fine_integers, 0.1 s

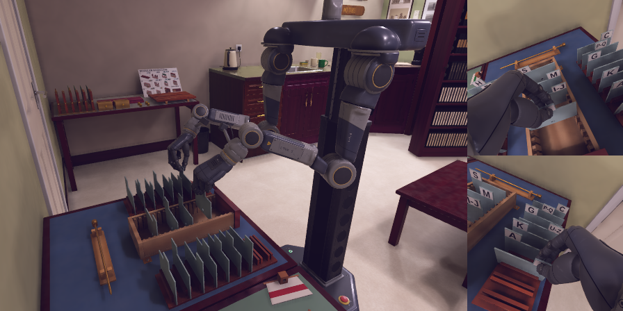R 489 -247 99, 5 34 -94, 100 -1 5, 0, tips 15 40 124, 24 53 126, 6 53 125, -10 40 61, -21 39 56. L 511 -3 132, 5 -35 -94, -100 -5 -4, 0, tips 14 -40 124, 23 -53 126, 5 -54 125, -10 -43 56, -22 -42 51. Base. Camera 844 758 600, -47 -79 -39, -86 50 1
48911,-24686,9882,-20519,-20595,-4156,0,1508,3995,12425,2396,5272,12579,605,5306,12479,-968,4011,6122,-2063,3909,5552,51066,-320,13211,20887,-19976,4157,0,1380,-4044,12438,2289,-5290,12558,533,-5373,12518,-1029,-4284,5555,-2211,-4227,5069,0,0,0

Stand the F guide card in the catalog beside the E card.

49004,-24732,11209,-20523,-20593,-4160,0,1694,5514,11852,2168,4395,12254,603,4698,12187,-971,4014,5915,-2076,3910,5406,51062,-359,11349,20888,-19982,4165,0,1556,-5635,11841,2116,-4409,12213,516,-4599,12141,-1042,-4310,5523,-2172,-4225,5069,9,0,0
